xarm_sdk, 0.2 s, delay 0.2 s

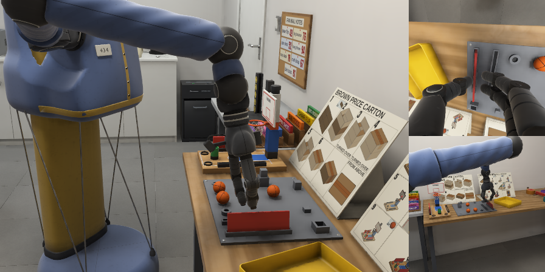R 921 -384 87, 26 -6 -96, -60 77 -21, 16, tips 0 -20 177, 15 19 178, -15 19 178. Base. Camera 1294 -1224 534, -49 82 -31, 86 52 2
arm.set_servo_cartesian([921.4, -384.3, 86.5, -167.8, 9.7, -140.0])
arm.set_gripper_position(91)
arm.move_thumb(0.0, -20.0, 176.7)
arm.move_index(15.2, 19.0, 177.7)
arm.move_middle(-15.2, 18.7, 177.9)
base.move(0.0, 0.0, 0.0)

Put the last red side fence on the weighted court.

arm.set_servo_cartesian([925.5, -387.9, 82.0, -167.3, 9.9, -140.0])
arm.set_gripper_position(89)
arm.move_thumb(0.0, -19.6, 176.2)
arm.move_index(15.2, 18.8, 177.7)
arm.move_middle(-15.2, 18.6, 177.9)
base.move(0.0, -0.1, 0.0)
